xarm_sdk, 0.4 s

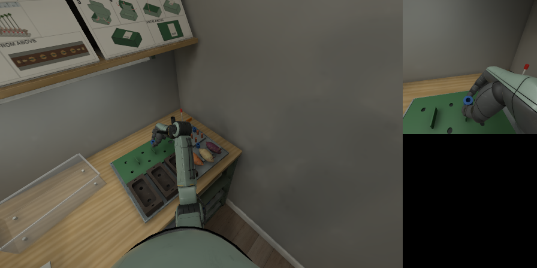R 718 76 120, 3 57 -82, 100 0 3, 10, tips 19 36 148, 21 75 150, 8 54 76, -14 51 68. Base. Camera 108 -22 748, 68 -19 -71, -27 -96 0
arm.set_servo_cartesian([717.6, 76.3, 119.6, 177.8, -35.0, 91.2])
arm.set_gripper_position(73)
arm.move_thumb(19.5, 35.5, 148.4)
arm.move_index(20.8, 75.2, 149.9)
arm.move_middle(8.1, 53.7, 75.8)
arm.move_ring(-13.6, 50.9, 67.5)
base.move(0.0, 0.0, 0.0)

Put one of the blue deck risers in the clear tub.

arm.set_servo_cartesian([674.1, 170.9, 128.6, 178.3, -35.4, 104.7])
arm.set_gripper_position(0)
arm.move_thumb(20.6, 45.4, 146.2)
arm.move_index(21.9, 65.3, 147.0)
arm.move_middle(8.1, 53.2, 76.3)
arm.move_ring(-13.6, 50.9, 67.8)
base.move(0.3, 0.0, 0.0)
